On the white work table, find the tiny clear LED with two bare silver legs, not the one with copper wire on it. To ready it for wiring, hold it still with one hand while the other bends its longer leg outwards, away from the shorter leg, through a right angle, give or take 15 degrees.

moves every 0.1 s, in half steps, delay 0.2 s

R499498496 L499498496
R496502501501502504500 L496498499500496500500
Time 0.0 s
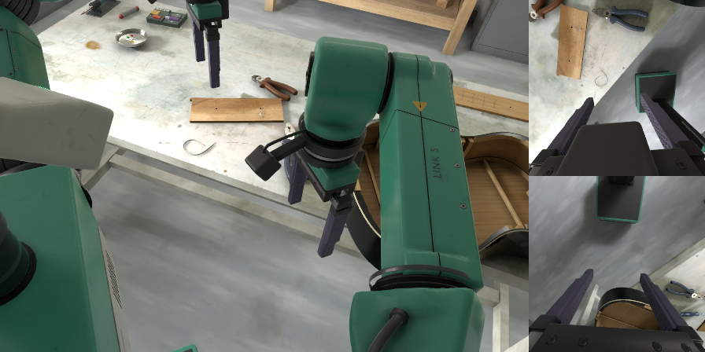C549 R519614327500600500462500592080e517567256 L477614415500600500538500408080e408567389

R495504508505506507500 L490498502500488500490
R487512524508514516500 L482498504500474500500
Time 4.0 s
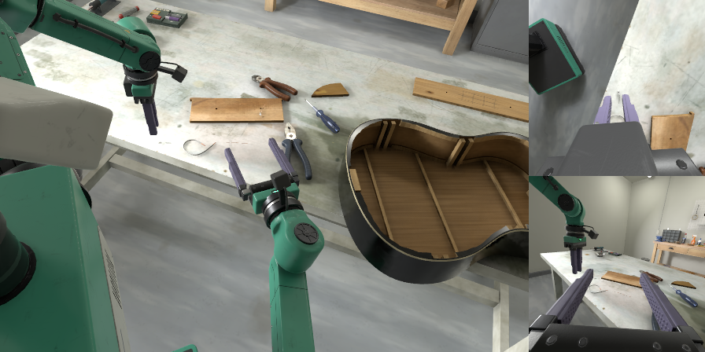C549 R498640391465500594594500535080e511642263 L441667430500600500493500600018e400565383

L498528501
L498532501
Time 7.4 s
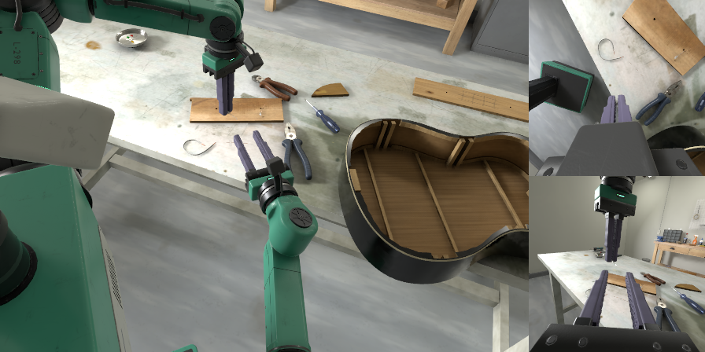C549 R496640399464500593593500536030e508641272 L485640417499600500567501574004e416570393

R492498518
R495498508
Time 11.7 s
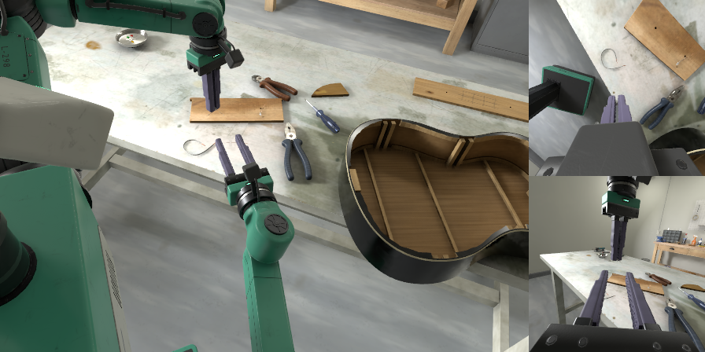C549 R488640396466500594594500534030e508645266 L478641420501600500570499572004e407573392

L414534532
L417544530
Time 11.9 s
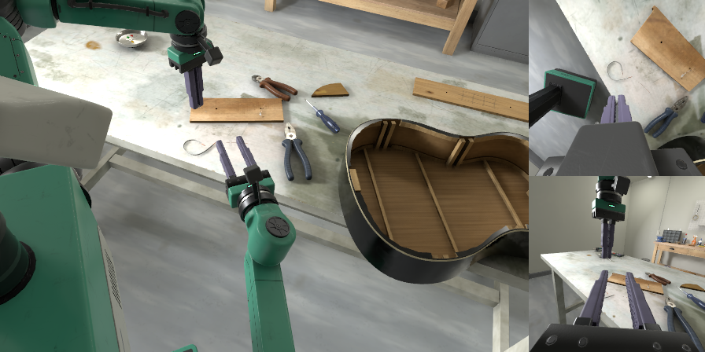C549 R488640395466500594594500534030e508645266 L469642424501600500570499572004e401572389

L427558527
R499498498 L438568523
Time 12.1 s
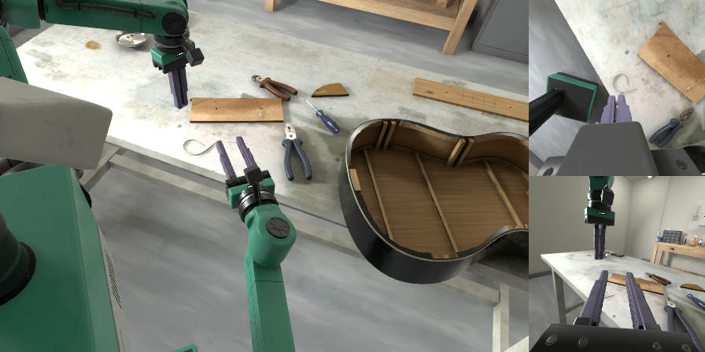C549 R488640394466500594594500534030e508645265 L460646428501600500570500572004e397571386

L455578516
L470584511
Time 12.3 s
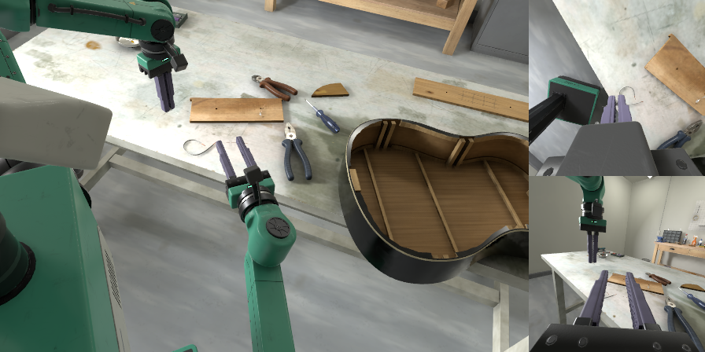C549 R488640394466500594594500534030e508645265 L451651431500600500570500572004e395571385

L482578504
L492566501
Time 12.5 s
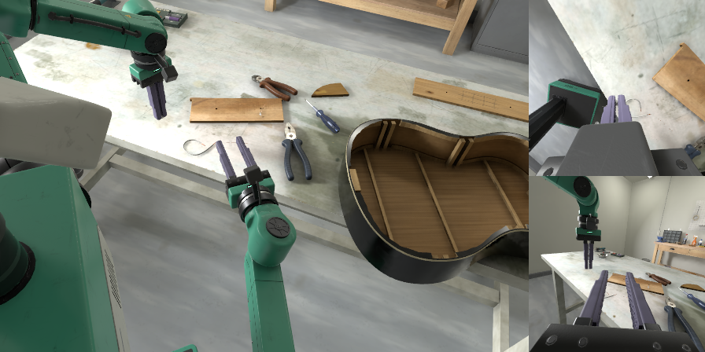C549 R488640394466500594594500534030e508645265 L444661434500600500570500572004e395572386

L496548499
L497532499
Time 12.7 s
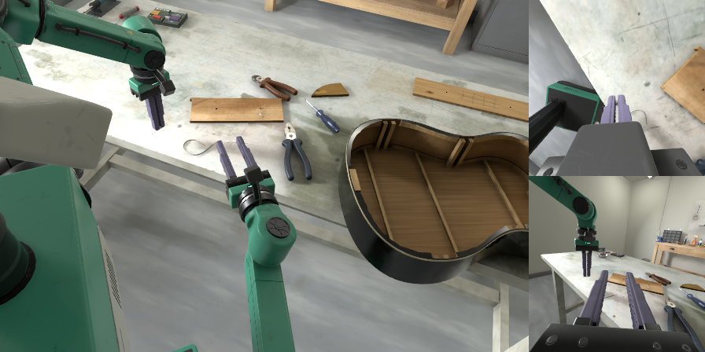C549 R488640395466500594594500534030e508645265 L442670435500600500570500572004e397574388

L499516498
L501506496
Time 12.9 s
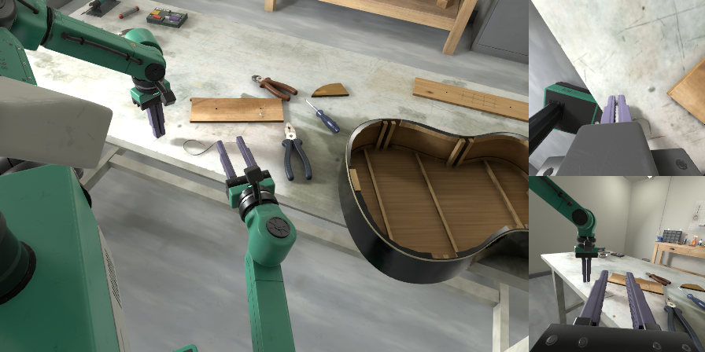C549 R488640395466500594594500534030e508645265 L442676435500600500570500572004e398576390

L499502496
hold
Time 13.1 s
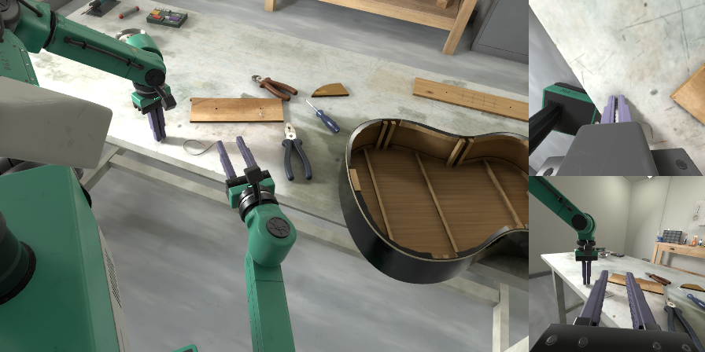C549 R488640395466500594594500534030e508645265 L442679435500600500570500572004e398577390

hold
hold
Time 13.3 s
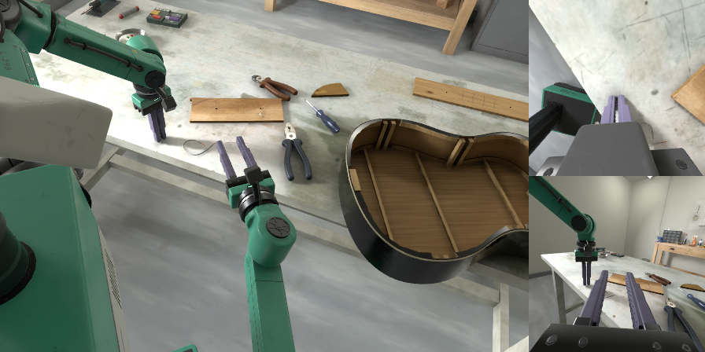C549 R488640394466500594594500534030e508645265 L442679435500600500570500572004e398577390

L499498498500500500516
hold
hold
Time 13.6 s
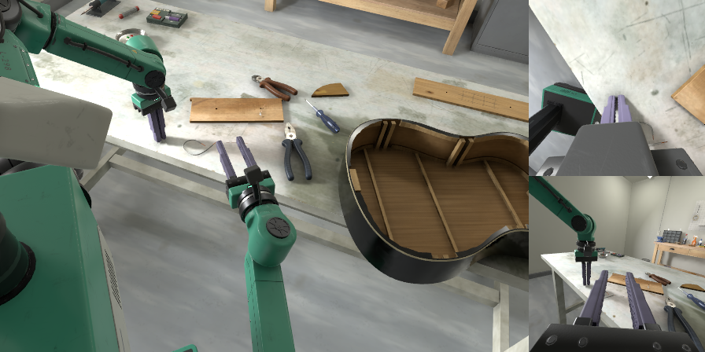C549 R488640394466500594594500534030e508645265 L442679435500600500570500572004e398577390

hold
L499492498
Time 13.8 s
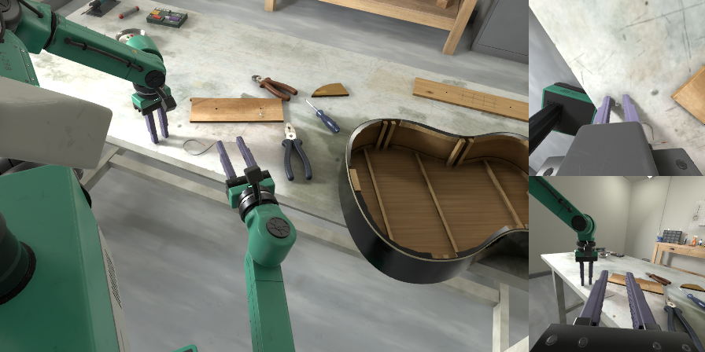C549 R488640395466500594594500534030e508645265 L442679435500600500570500572020e398577390

L499486498
L499472498
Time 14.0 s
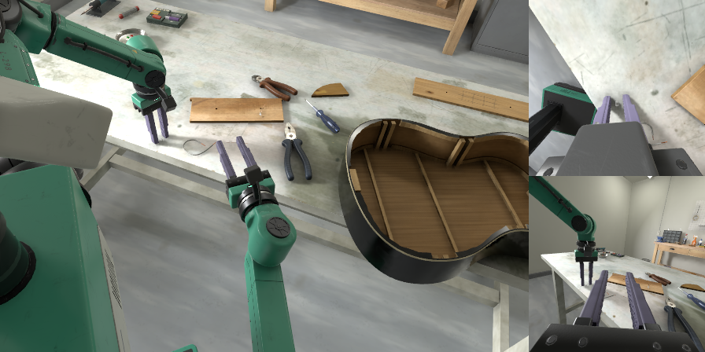C549 R488640395466500594594500534030e508645265 L442679435500600500570500572020e398577390

L497454499
L496438501
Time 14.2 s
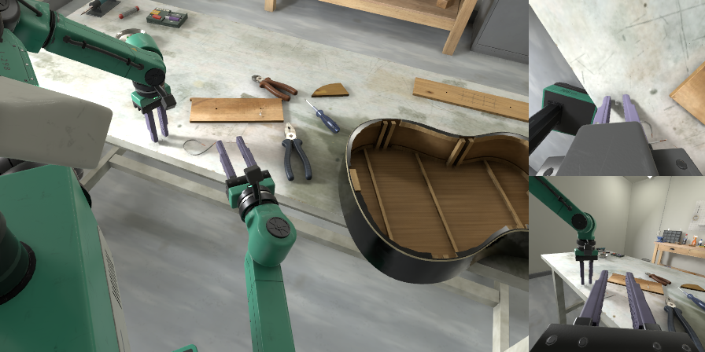C549 R488640395466500594594500534030e508645265 L442678435500600500570500572020e398577390

L493430505
L489434506
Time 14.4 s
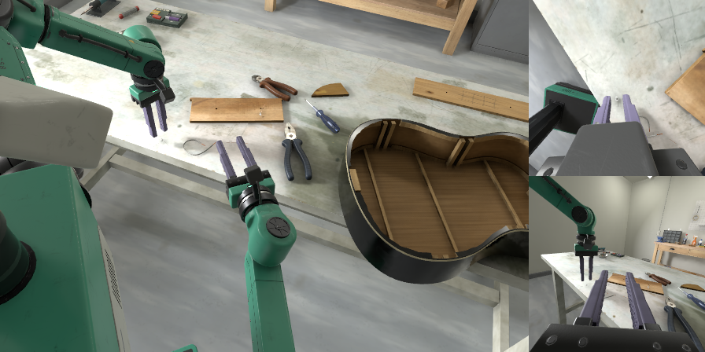C549 R488640395466500594594500534030e508645265 L442674435500600500570500572020e397575388

L489444506
L491458505
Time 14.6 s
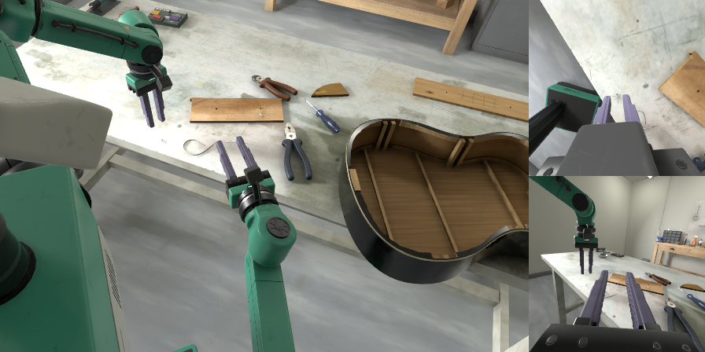C549 R488640394466500594594500534030e508645265 L441666436500600501570500572020e396573386

L493472505
L496484501
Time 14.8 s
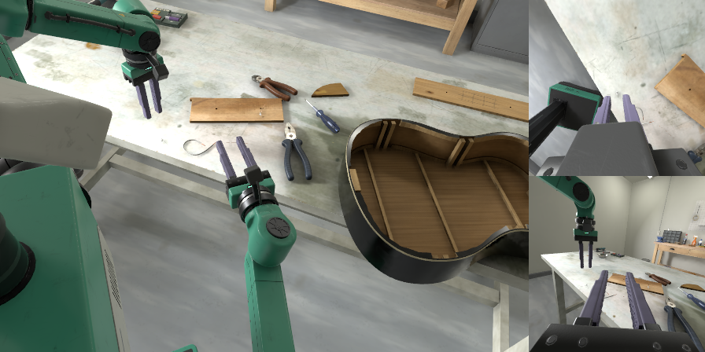C549 R488640394466500594594500534030e508645265 L440659437500600500570500572020e394571384

hold
L499498498
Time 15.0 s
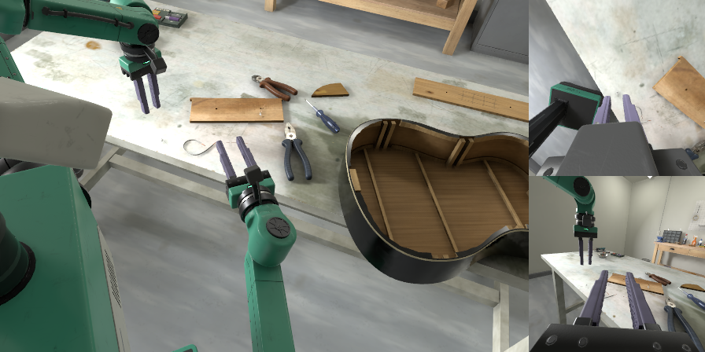C549 R488640394466500594594500534030e508645265 L439657437500600500570500572020e394571384

hold
hold
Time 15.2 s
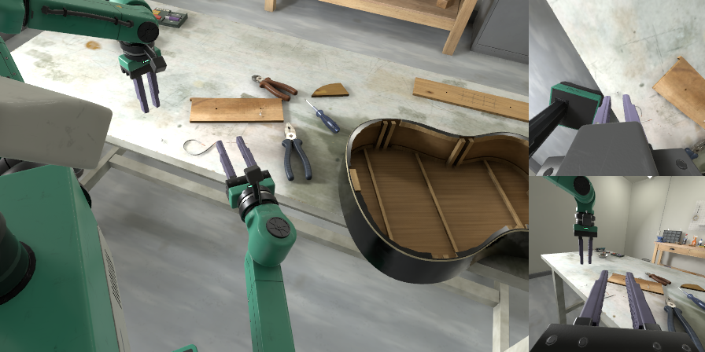C549 R488640395466500594594500534030e508645265 L439656437500600500570500572020e394571383

hold
hold
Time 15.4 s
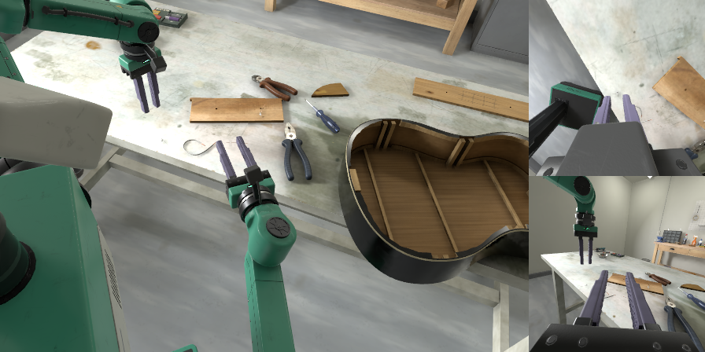C549 R488640395466500594594500534030e508645265 L439656437500600500570500572020e394571384

hold
hold
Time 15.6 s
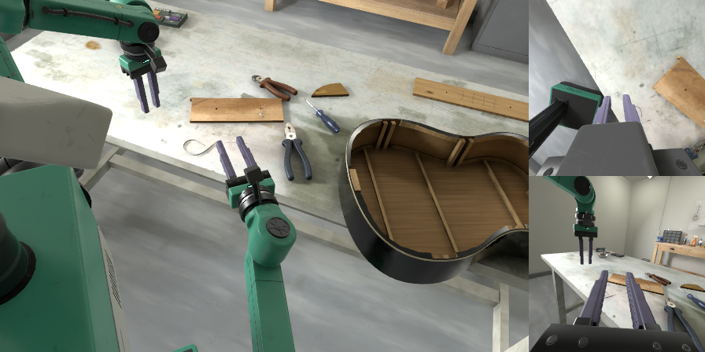C549 R488640395466500594594500534030e508645265 L439657437500600500570500572020e394571384

hold
hold
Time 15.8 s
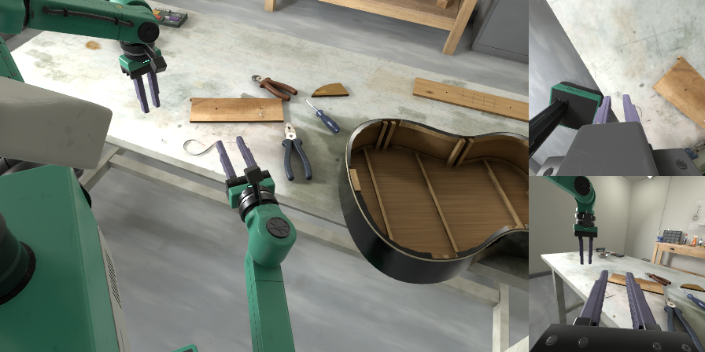C549 R488640394466500594594500534030e508645265 L439657437500600500570500572020e394571384

done
